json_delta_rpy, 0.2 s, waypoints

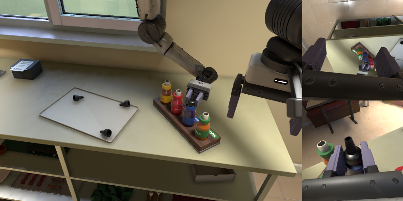R 93 38 160, 99 -10 -12, -10 -99 -1, 31. L 483 234 456, 0 0 -100, 0 -100 0, 94. Base. Camera 849 169 718, -74 -31 -60, -40 92 2

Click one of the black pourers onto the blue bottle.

{"right": {"position": {"x": -1.2, "y": -0.7, "z": 5.2}, "rotation": {"roll": -0.4, "pitch": 1.2, "yaw": 0.2}, "grip": 0.21}, "left": {"position": {"x": -0.3, "y": 0.0, "z": 0.9}}, "base": {"forward": 0.0, "left": 0.1, "turn_left": 0.0}}
